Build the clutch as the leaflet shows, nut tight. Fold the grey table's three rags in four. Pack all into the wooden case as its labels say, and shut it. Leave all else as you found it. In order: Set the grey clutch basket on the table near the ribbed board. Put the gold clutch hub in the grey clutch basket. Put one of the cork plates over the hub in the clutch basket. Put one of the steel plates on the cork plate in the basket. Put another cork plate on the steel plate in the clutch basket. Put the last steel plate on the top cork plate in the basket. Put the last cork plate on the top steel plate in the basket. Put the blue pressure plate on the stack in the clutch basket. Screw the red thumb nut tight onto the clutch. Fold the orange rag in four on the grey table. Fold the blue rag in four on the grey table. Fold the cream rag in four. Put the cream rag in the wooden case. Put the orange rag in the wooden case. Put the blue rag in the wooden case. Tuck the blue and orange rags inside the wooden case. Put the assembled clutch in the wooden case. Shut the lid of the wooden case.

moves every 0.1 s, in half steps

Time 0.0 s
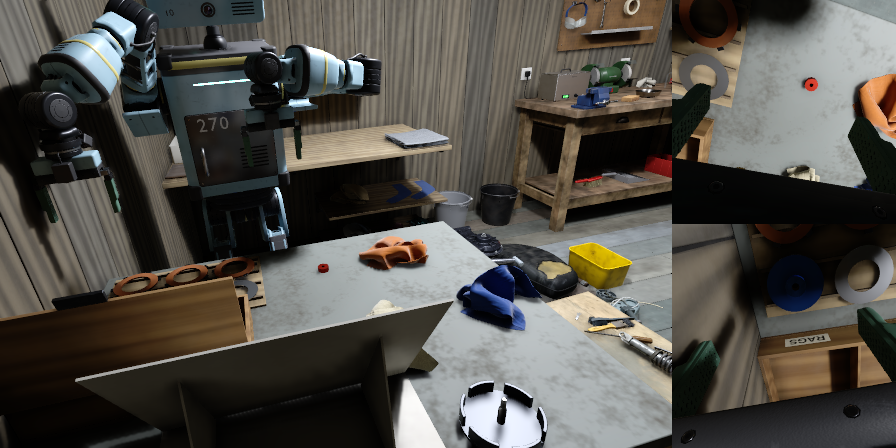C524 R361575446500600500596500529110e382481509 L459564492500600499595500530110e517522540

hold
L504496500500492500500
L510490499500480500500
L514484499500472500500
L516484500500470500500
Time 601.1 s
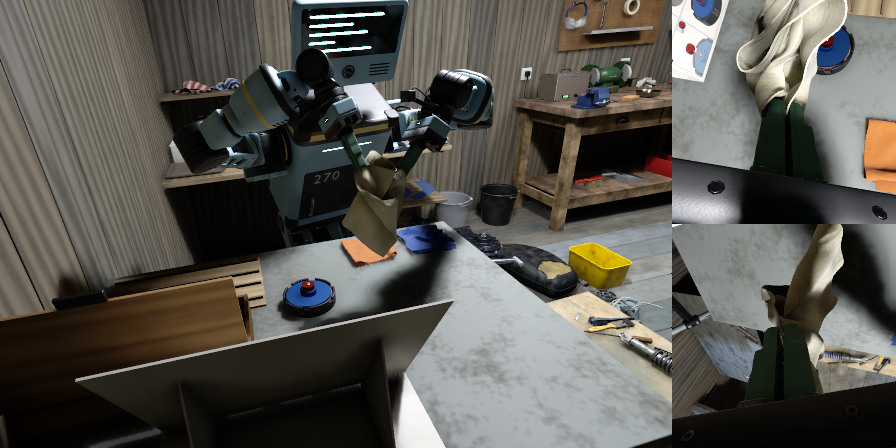C524 R509560448537587468470543585003e421547472 L531566455444574462474528592002e595551540

hold
hold
hold
hold
hold
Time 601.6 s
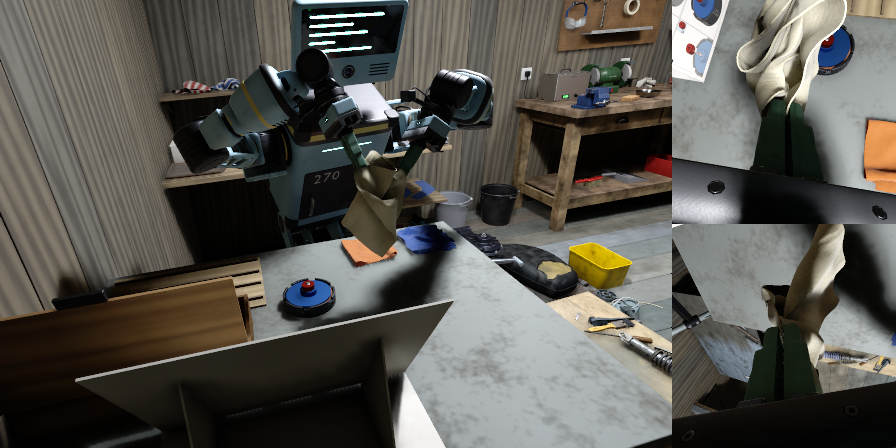C524 R509559448537587468470543585003e421547472 L531566455444574462474528592002e595551540

hold
hold
R499500502500500500509
hold
R500500500500500500509
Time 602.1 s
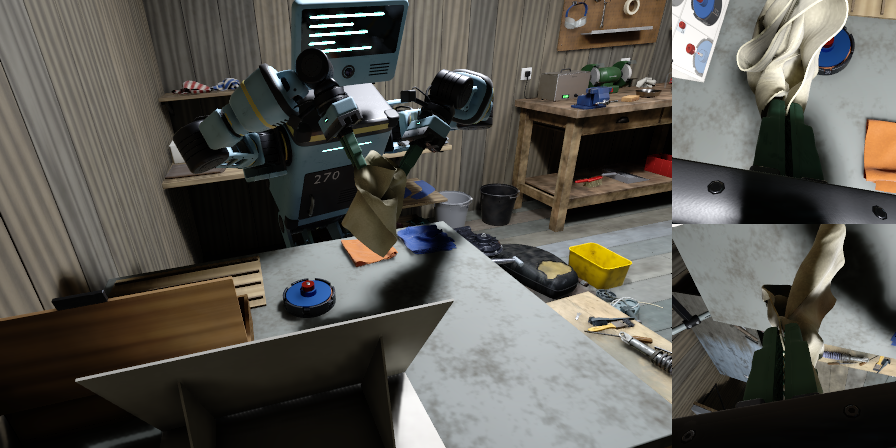C524 R508560449537587468470544585004e421547472 L531566455444574462474528592002e596551540

hold
hold
hold
R498500499
R496500498
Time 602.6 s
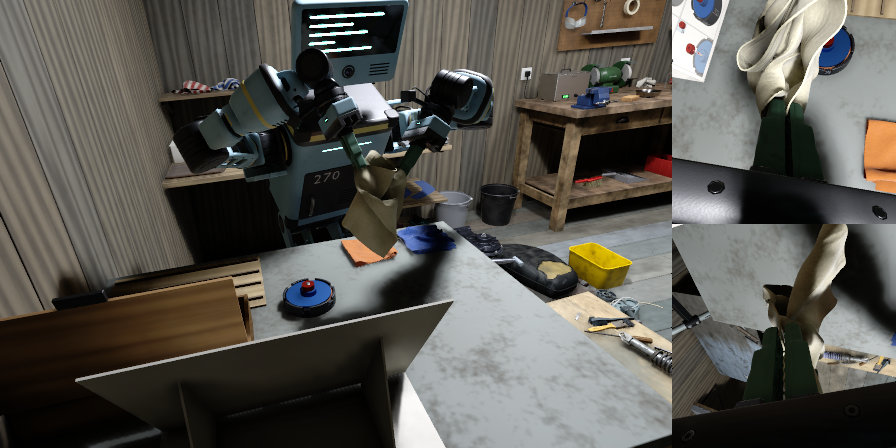C524 R508560448537587468470544585004e421547472 L531566455444574462474528592002e596551540

R492498498
R490496497
R489496496
R489496496
R490496497
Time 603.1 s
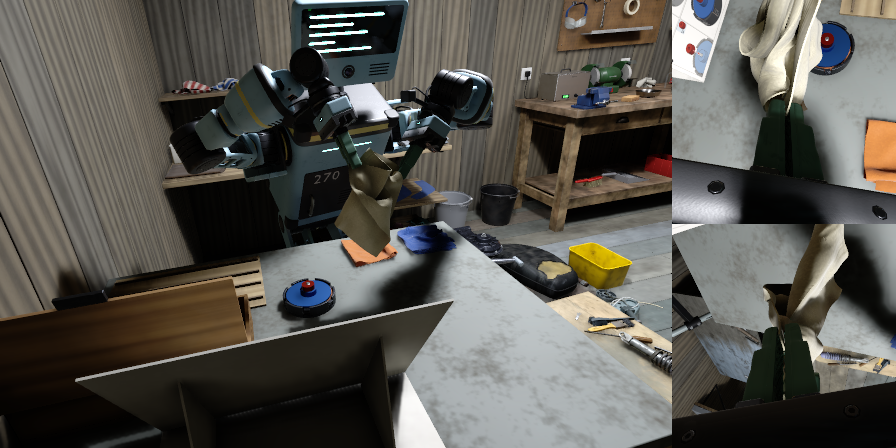C524 R506559447537587468470543585004e419548473 L531566455444574462474528592002e596551540

R490496497
R489496496
R489496496
R490498497
R490498497
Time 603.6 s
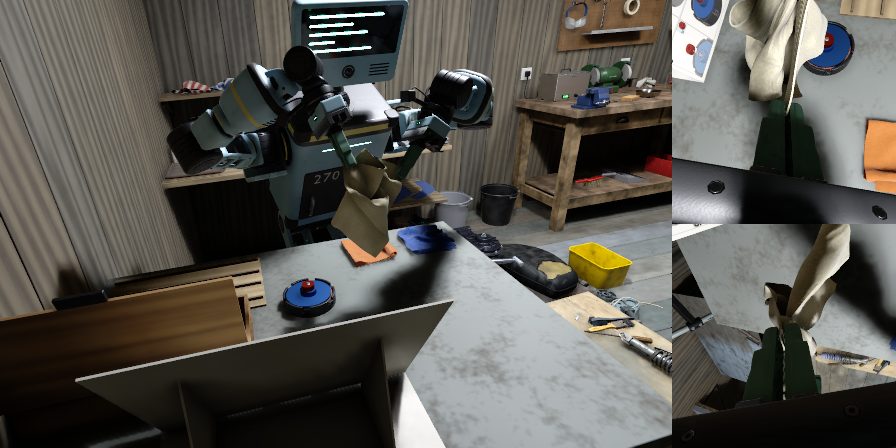C524 R503558447537587468470544585004e417548473 L531566455444574462474528592002e595551540

R489496496
R489496496
R488496498 L502500501
R486496497
R489496496500500500497
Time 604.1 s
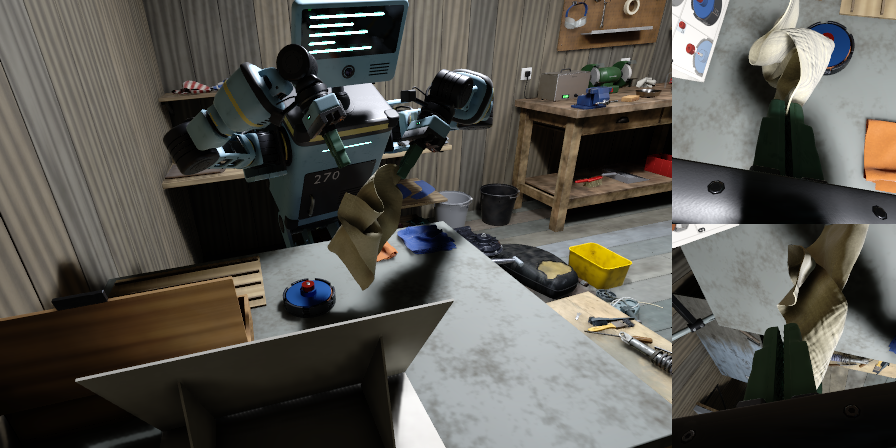C524 R500557446537587468470544585001e415548474 L531566455444574462474528592002e596551540

R490498497
R490498497
R492498498
hold
hold
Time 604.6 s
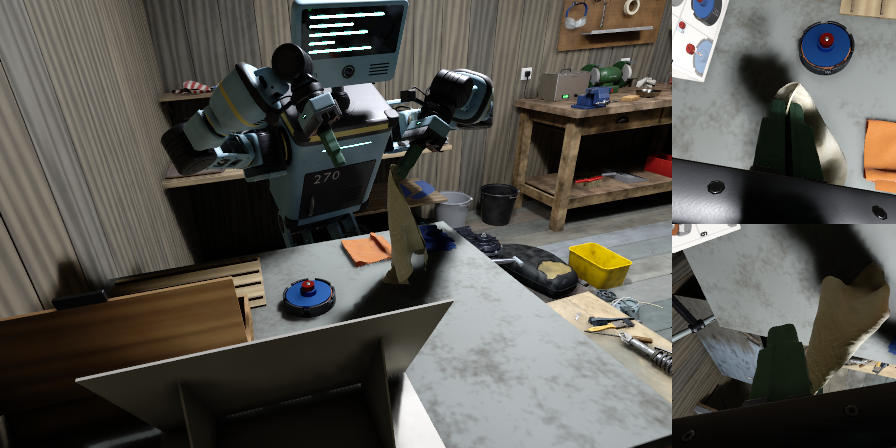C524 R498556445537587468470543585000e413548474 L531566455444574462474528592002e596551540

hold
hold
hold
hold
hold
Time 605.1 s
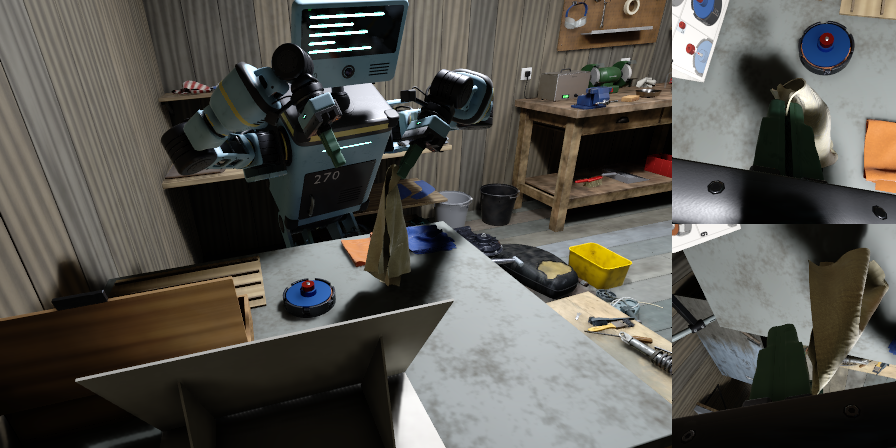C524 R498556445537587468470543585000e413548474 L531566455444574462474528592002e596551540

hold
hold
hold
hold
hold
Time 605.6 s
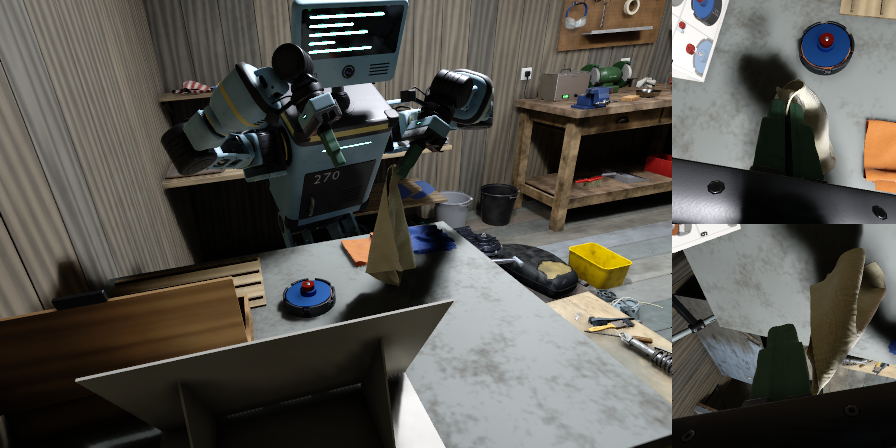C524 R498556445537587468470543585000e413548474 L531566455444574462474528592002e596551540

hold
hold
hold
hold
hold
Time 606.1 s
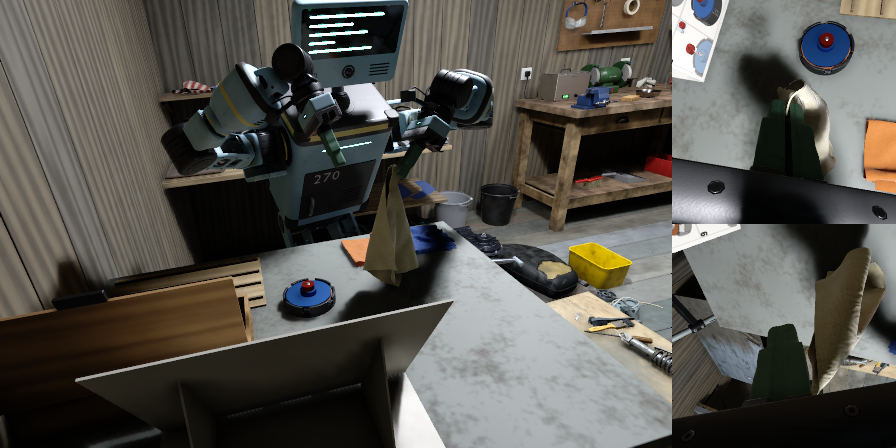C524 R498556445537587468470543585000e413548474 L531566455444574462474528592002e596551540

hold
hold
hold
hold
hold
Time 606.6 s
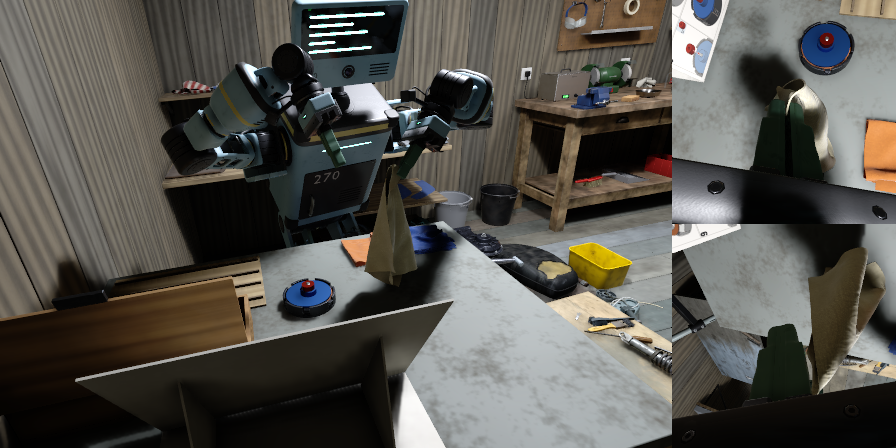C524 R498556445537587468470543585000e413548474 L531566455444574462474528592002e596551540

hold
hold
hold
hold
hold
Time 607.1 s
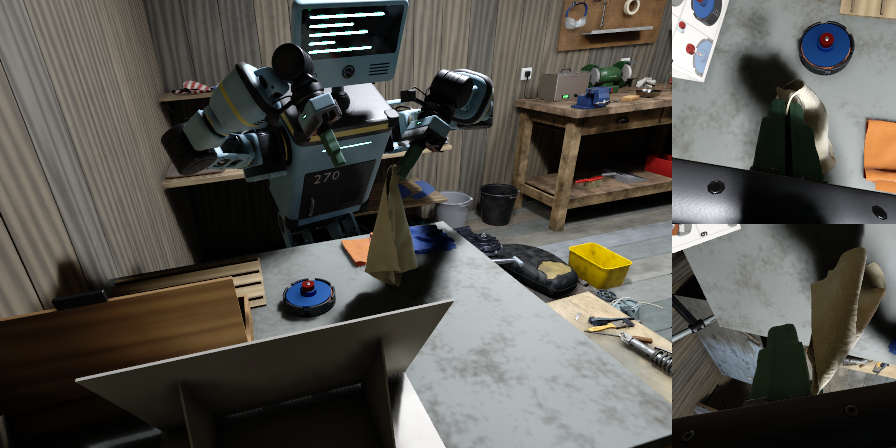C524 R498556445537587468470543585000e413548474 L531566455444574462474528592002e596551540

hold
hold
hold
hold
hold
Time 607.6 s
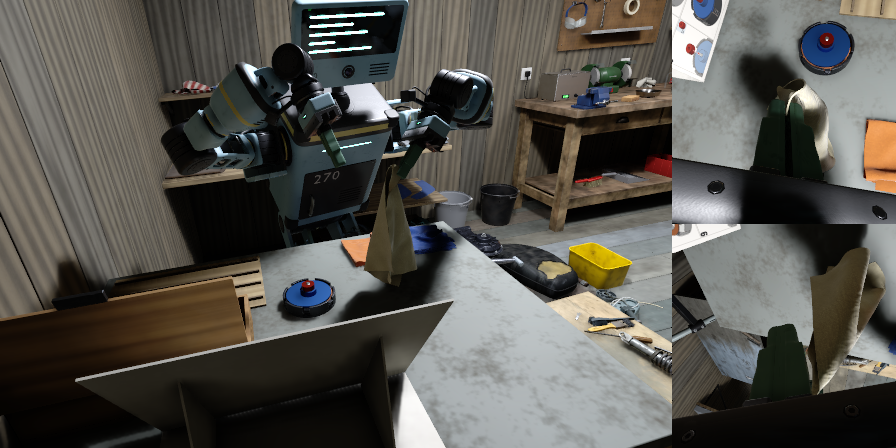C524 R498556445537587468470543585000e413548474 L531566455444574462474528592002e596551540

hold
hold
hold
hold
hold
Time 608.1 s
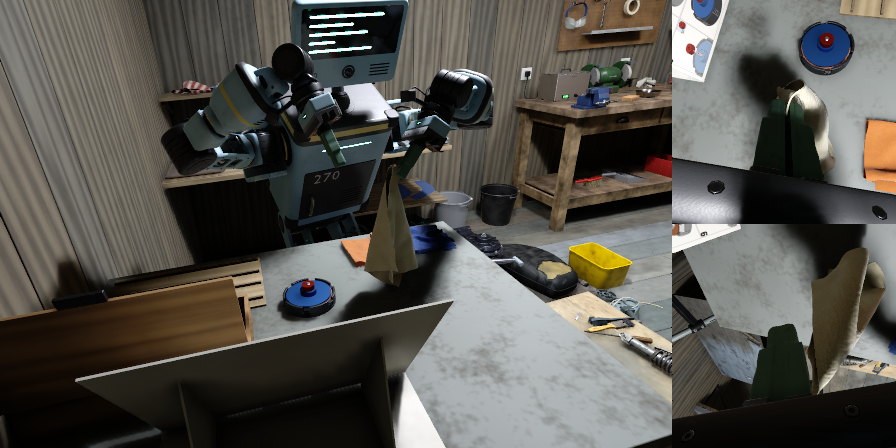C524 R498556445537587468470543585000e413548474 L531566455444574462474528592002e596551540

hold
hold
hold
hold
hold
R498504504505500496522 L501490503496506491500
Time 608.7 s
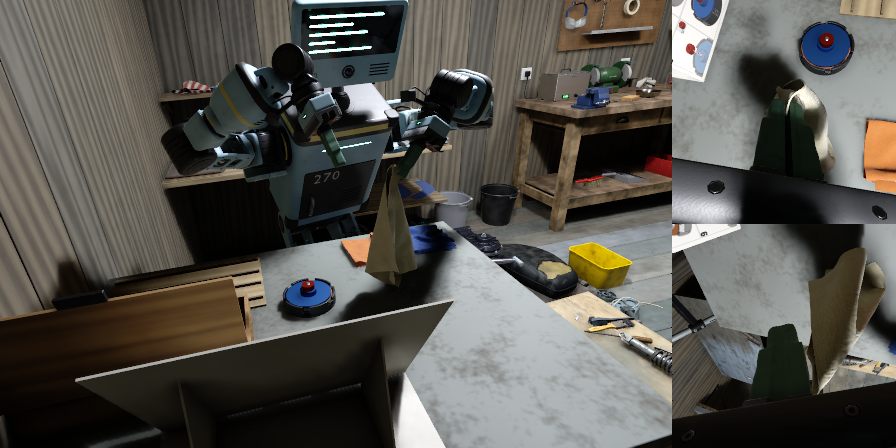C524 R498556445537587469470543585000e413548474 L531566455444574462474528592002e596551540

R494510506509498491500 L502478505493514485500
R492512507510498490500 L501472507490516481500
R494510506509498487500 L501474507490516481500
R494512506511498488500 L505474507490516481500
R494510506510498490500 L505472507490518481500
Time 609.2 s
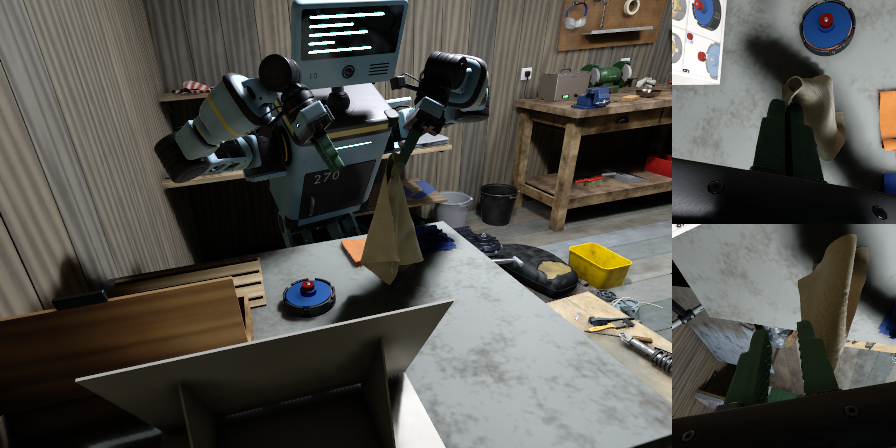C524 R497559447546586477473539588022e408553475 L531560457452579463492538592002e592545540

R494510506510498490500 L502472508490518481500
R495510509511496488500 L501472507491516479500
R493512508510496490500 L502474505491516479500
R494510506508498489500 L502474505490516481500
R494512506510498490500 L503474506490516481500
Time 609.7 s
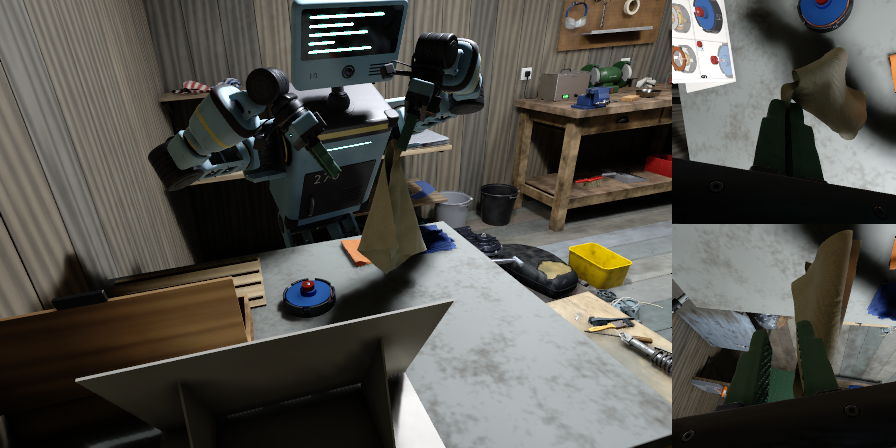C524 R495562449556582486475533591022e403558476 L532551459462584462516547587002e588538540

R494510506510498490500 L503472506490516481500
R493510508511498488500 L503472506490516481500
R494510506511498488500 L503472506490516481500
R496512507510498490500 L502478505492518482500
R499512506509498491500 L503480504490518481500
